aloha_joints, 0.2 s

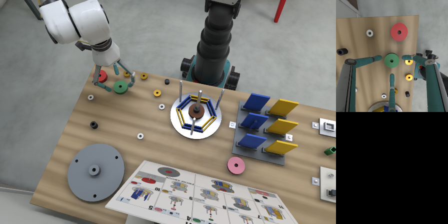R joints 118 63 -124 113 -86 74 73, 446 -264 44, -1 0 -100, -90 44 1, 69, tips 0 -41 199, 35 20 200, -35 21 200. Torso joints 290. Camera 782 75 738, -37 -17 -91, -35 94 -3
[2.055, 1.094, -2.173, 1.978, -1.500, 1.284, 1.273, 0.40, 0.000, -0.041, 0.199, 0.035, 0.020, 0.200, -0.035, 0.021, 0.200, 0.290]

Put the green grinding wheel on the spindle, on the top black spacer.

[2.019, 1.085, -2.177, 1.969, -1.524, 1.253, 1.279, 0.34, 0.000, -0.036, 0.199, 0.031, 0.017, 0.200, -0.030, 0.018, 0.200, 0.289]
